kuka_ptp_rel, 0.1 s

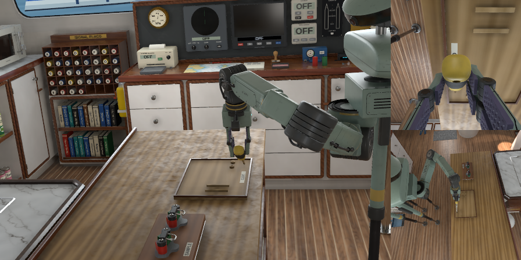R joints -66 111 65 127 51 84 -151, 545 -89 115, -3 -23 -97, 99 -12 0, 32. Torso joints 618. Base. Camera 584 1419 685, 6 -95 -31, -100 -4 -7

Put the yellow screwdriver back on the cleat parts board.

PTP_REL {A1 -0.05, A2 0.49, A3 1.26, A4 0.66, A5 1.23, A6 -0.01, A7 0.02}
GRIP(0.0)
